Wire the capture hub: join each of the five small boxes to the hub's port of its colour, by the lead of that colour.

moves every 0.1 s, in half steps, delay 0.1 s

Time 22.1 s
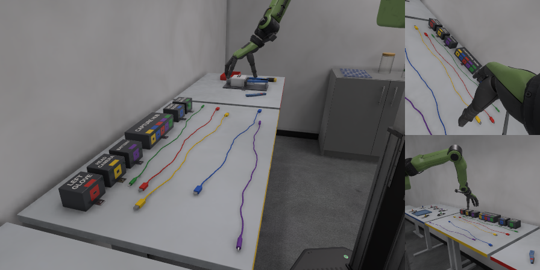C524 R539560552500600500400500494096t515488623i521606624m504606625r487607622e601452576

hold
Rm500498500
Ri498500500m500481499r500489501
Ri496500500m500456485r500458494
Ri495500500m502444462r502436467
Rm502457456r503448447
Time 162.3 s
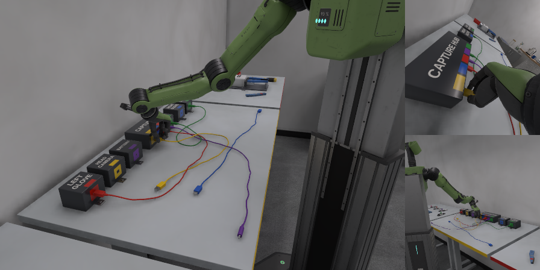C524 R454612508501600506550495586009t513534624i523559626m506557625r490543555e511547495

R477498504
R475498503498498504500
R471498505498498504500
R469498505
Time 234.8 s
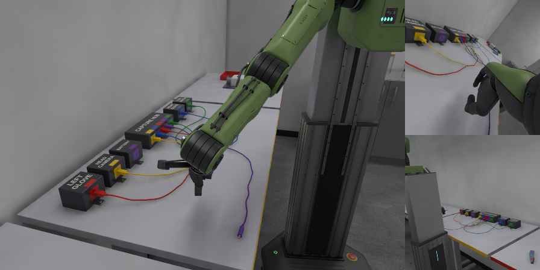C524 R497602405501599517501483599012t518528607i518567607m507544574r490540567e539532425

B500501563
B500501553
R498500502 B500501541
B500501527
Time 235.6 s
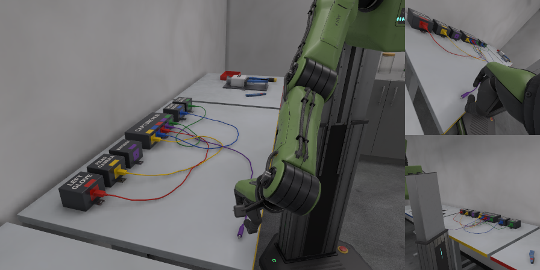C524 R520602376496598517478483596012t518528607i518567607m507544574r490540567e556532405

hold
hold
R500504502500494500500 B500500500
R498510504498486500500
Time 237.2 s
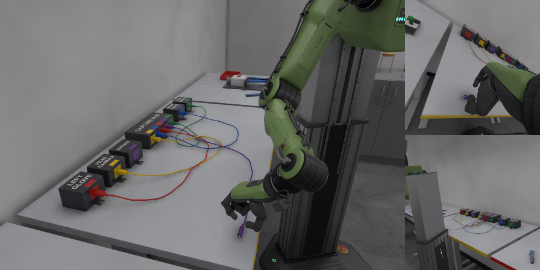C524 R520612385494600504421493561012t518528607i518567607m507544574r490540567e549551440

R514510524496468498500
R512510521496472498500
R510508515496478498500
R509506511498484498500
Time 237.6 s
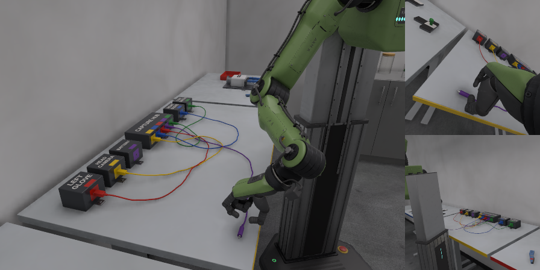C524 R522614390495600500409496541012t518528607i518567607m507544574r490540567e546552452

hold
R502502502
hold
hold
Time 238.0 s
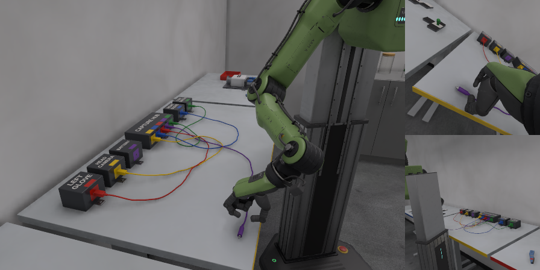C524 R523615391496600499406497534012t518528607i518567607m507544574r490540567e545552456

hold
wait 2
R494510495500498498500
R487524493500496498500
R485536492500498496500
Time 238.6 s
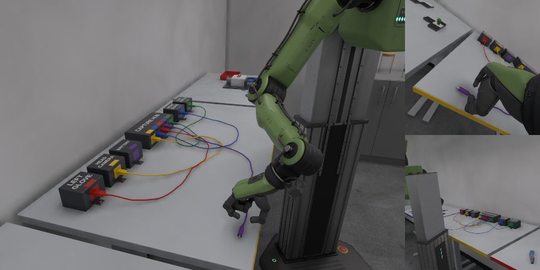C524 R523616391497600499406497533012t518528607i518567607m507544574r490540567e545552455

R489540493503500494500
R494532495
R496520498t500504500i500496501
R498510500t500505500
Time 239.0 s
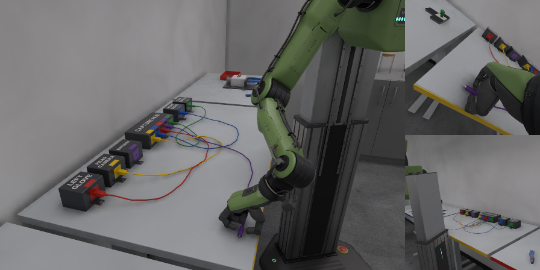C524 R521624389500600500406500533012t518528607i518567607m507544574r490540567e547553452

R500504498500500500500i500495501
Ri501495500
hold
R500504500500500500500t500501500i501496501
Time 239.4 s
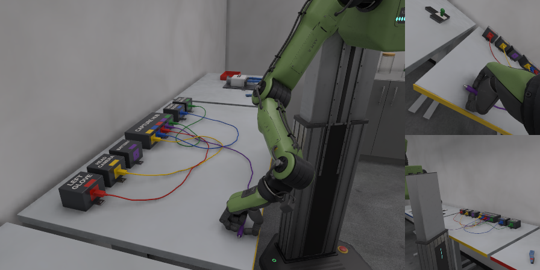C524 R520624389500600500406500533004t518533606i518561607m507544574r490540567e547553452

Rt500502500i500496501
Rt500503500i500496501
Rt500499500i499500500
Rt501509495i501492495m500500499r500500498
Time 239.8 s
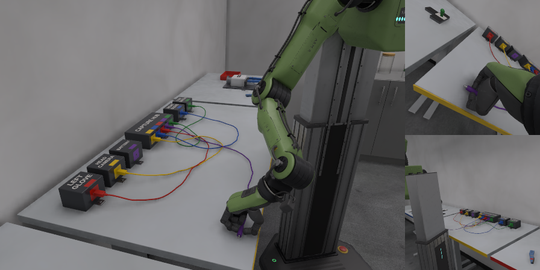C524 R520624389500600500406500533002t517534607i519557608m507544574r490540567e547553452

Rt503519488i504483488m500500497r500500497
Rt504525483i505478484
R502502500t503523485m500500497r500500497
Ri505478484m500500497r500500497
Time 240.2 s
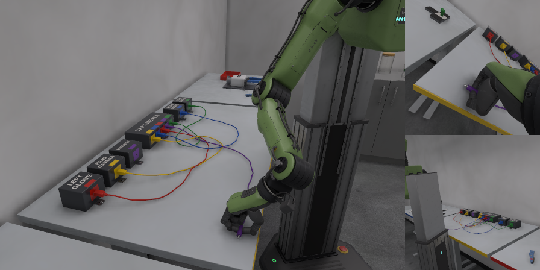C524 R520624389500600500406500533000t518537604i519557606m507544571r490540564e547553452

R502500500m500500497
R502486500500500502500i505477484m500500497r500500497
R502468500502502504500m500500497
R502448504503508508500
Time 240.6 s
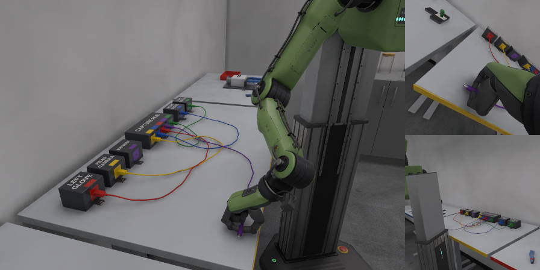C524 R521622389499600500406499533000t518537605i519556607m507544568r490540560e547553452

R503440508505514511500i505477482m500500497r500501497
R505444511505518509500
R505458509503516508500
R503476506502510504500m500501498r500501499
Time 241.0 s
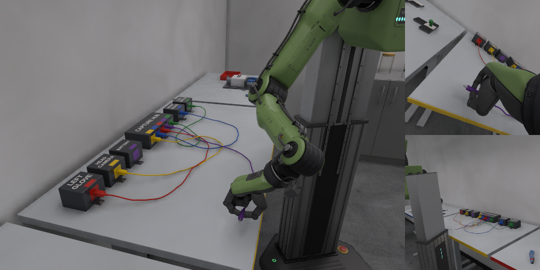C524 R521611391493600503410492542000t517537605i519556607m507544564r490541557e545551452

hold
R500498500
hold
B500500499
R500500500 B500500491
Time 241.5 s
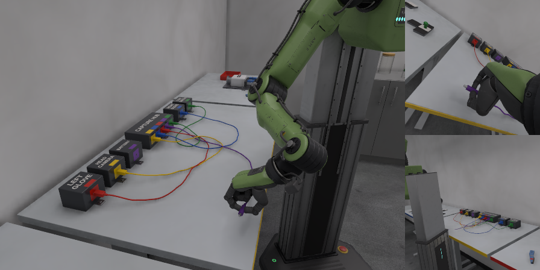C524 R521609391492600504411491545000t517537605i519556607m507545563r490542556e544551451

B500500475
R498500502 B500500457
R498500504500500500500i505477481r500501499 B500500443
B500500434
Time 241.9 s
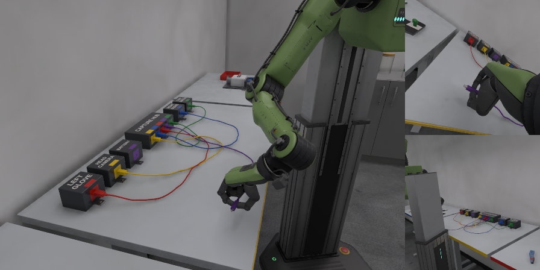C524 R515609398492600505414491550000t517537605i519556607m507545563r490542556e542551457

B501500429
B501500431
R502500500 B500500438
B500500451
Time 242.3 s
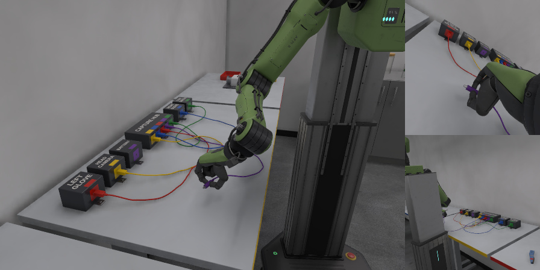C524 R500609423493600506425491566000t517537605i519556607m507545563r490543556e538551474

B500500467
R500498498 B501500485
Rt504521487 B504500492
R500500496 B511500485
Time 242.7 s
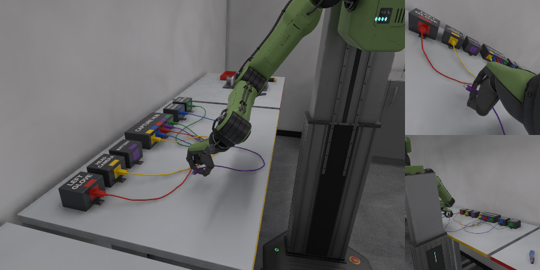C524 R494609437494600506433491573000t517537605i519556607m507545563r490543556e537551485

R500500498 B519500470
B528499456
R498502500 B535498444
B541497434
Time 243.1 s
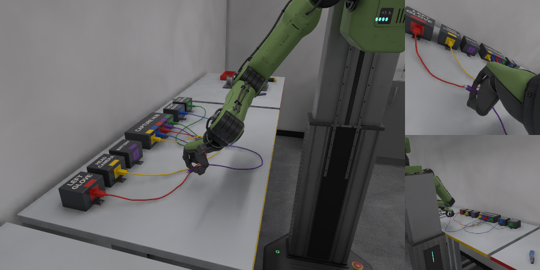C524 R489609440494600507438491578000t518537605i519556607m507545563r490543556e535551484

B546497427
R500500500 B550496423
B552496420
B552496419
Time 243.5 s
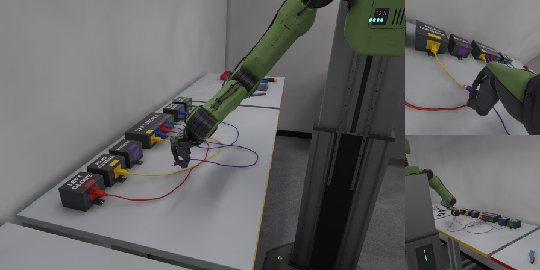C524 R477609451496600508455491589000t518537605i519556607m507545563r490543556e531551486

B551496421
B548496424
B544497431
B539497441
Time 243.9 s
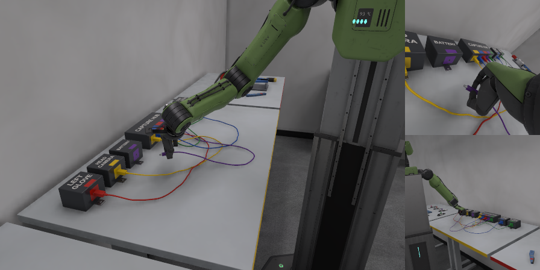C524 R466609467498600509476491597000t518537605i519556607m507545563r490543556e527551489

B533498450
B526498462
R502498500 B518499475
Ri505477480 B509499488
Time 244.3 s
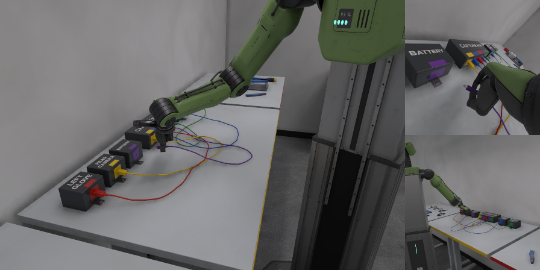C524 R461610479499600509491491599000t518537605i519556607m507545563r490543556e525551491

R502496498
R502496500
hold
hold
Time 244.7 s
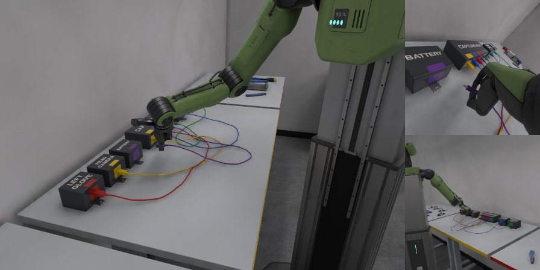C524 R461609480499600509493491599000t518537605i519556607m507545563r490543556e524551490

hold
hold
hold
R496500498500504502500 B500500500
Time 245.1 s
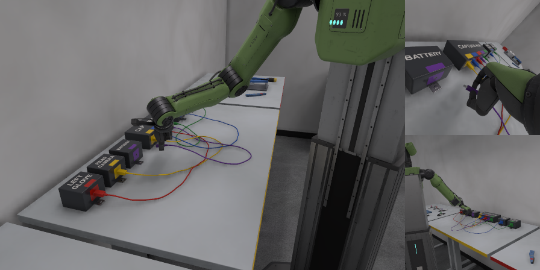C524 R461609480499600509493491599000t518537605i519556607m507545563r490543556e524551491

R489502495500510502500
R481506490498518504500
R477508487498522504500
R475512485498526504500t503521488
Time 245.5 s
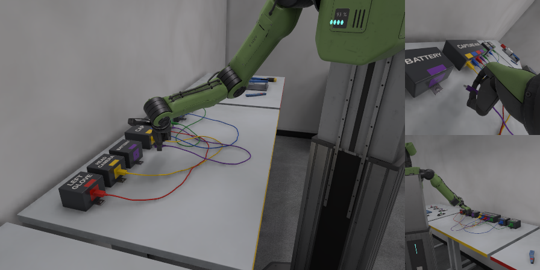C524 R459610479498600508500492600000t518537605i519556607m507545563r490543556e522551488

R476514483497530506500
R476518481497532506500
R476518483497530506500
R475520487498524504500
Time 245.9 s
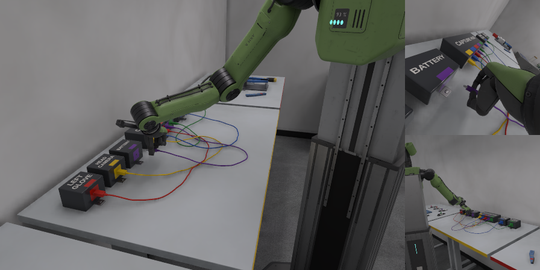C524 R453613476496600507521494598000t517537605i519556607m507545563r490543556e515551478

R479518492498516504500
R482514496498508502500
R488510501498504502500
R490504503i506477479
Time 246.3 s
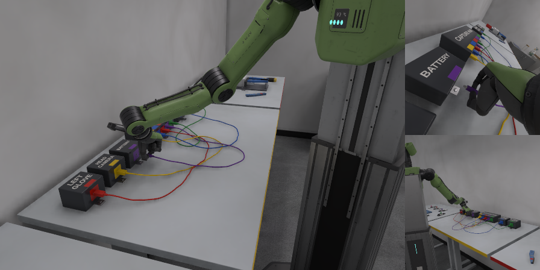C524 R449617474495600505534497594000t517537605i519556607m507545563r490543556e510549471

R494500501
hold
R500500500
hold
R500500500
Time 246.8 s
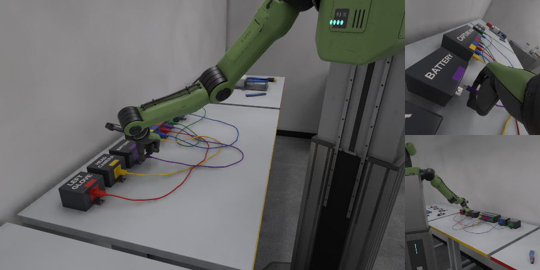C524 R447617475495600504534498594000t517537605i519556607m507545563r490543556e508549470

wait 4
R494500501500500500500
R488500503498502500500
R485500504
R487500505
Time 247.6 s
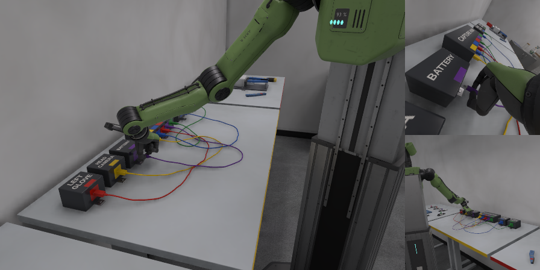C524 R446617475495600504535498594000t517537605i519556607m507545563r490543556e507548469

R490500503
R492498503
R492498503498500500500
R490498503
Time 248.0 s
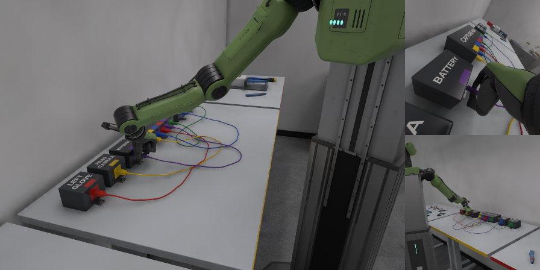C524 R444617476495600503535499594000t517537605i519556607m507545563r490543556e505547468

R488500503t504521489i506477478
R486498502498500502500
hold
R490498501
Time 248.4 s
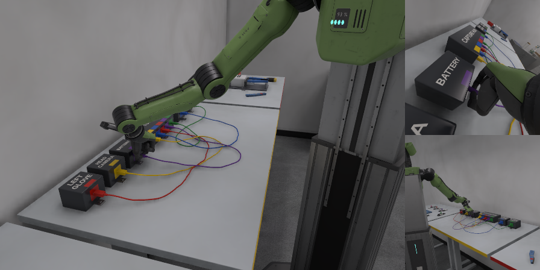C524 R443617476495600502535500594000t516537605i519556607m507545563r490543556e504545467

hold
hold
R488498501t506522488i507476477
R484498502t506523487i507476476
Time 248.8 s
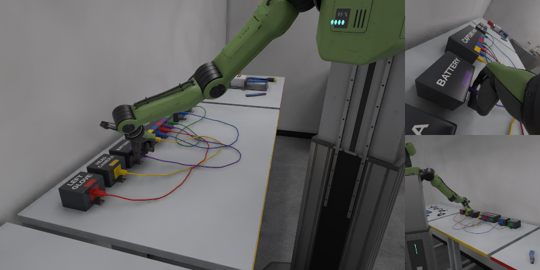C524 R443617476495600502535500594000t516537605i519556607m507545563r490543556e504545467

R479498504498498502500i507475476
R479498504
R480498502
R477498504498500502500
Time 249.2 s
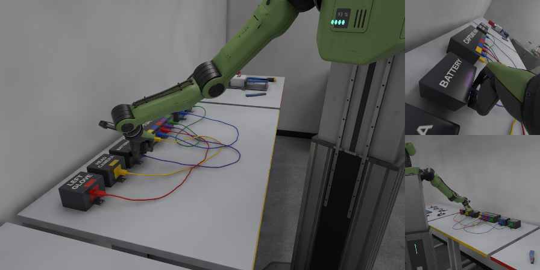C524 R441617476494600501535501594000t516537605i519556607m507545563r490543556e503545467

R477498504t505525482i506476481
hold
R479498504498498500500
hold
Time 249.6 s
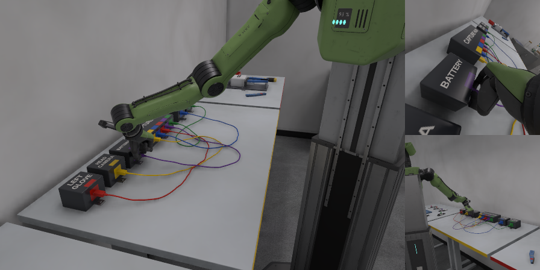C524 R441617476494600501536501593000t514538604i519557607m507545563r490543556e502544466

hold
R490498503500498500500
R498500502502498500500
R502500500
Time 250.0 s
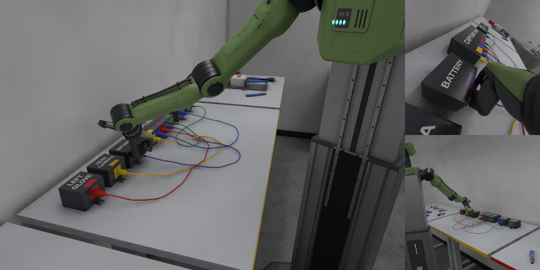C524 R441617476494600501535501594000t514538605i518557608m507545563r490543556e502544466

R506500501502500498500t505519488i504480486
R506500501t501507496i501492496
Rt499499500i500501500
Rt499498500i499502500
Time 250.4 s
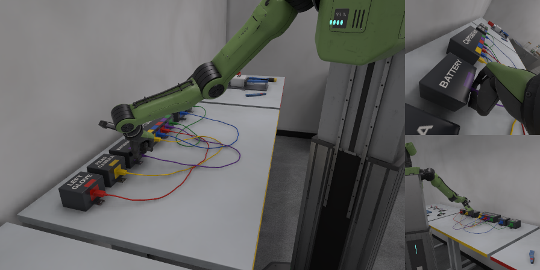C524 R441617476494600502535500594000t515537605i519557608m507545563r490543556e503545467

R504502498t500498500i500503500
Rt500497500i500504500
Rt501495500i499505499m500499505r500498504
Rt502494502i499504500m500498507r500499505
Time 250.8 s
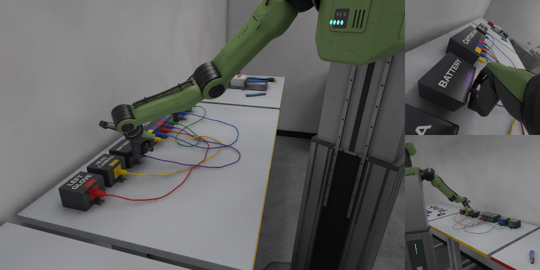C524 R442617476495600502535500594003t515534605i518560608m507545563r490543556e504545467

Rt503497501m500498508r500499505
Rt502500501m499500506r500499506
R502498498m499501504r500499505
R508498497m500501503r500499504
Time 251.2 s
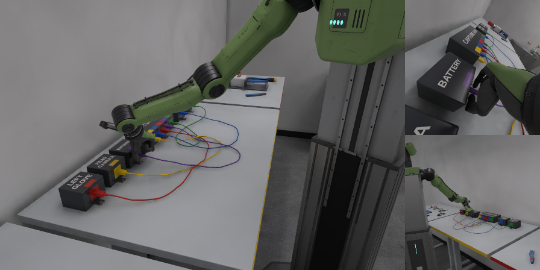C524 R442617477495600502535500594009t517529607i518564608m507543571r490541562e504545467

R517500496502500500500
R519500496
R515500496502500500500r500500501
hold
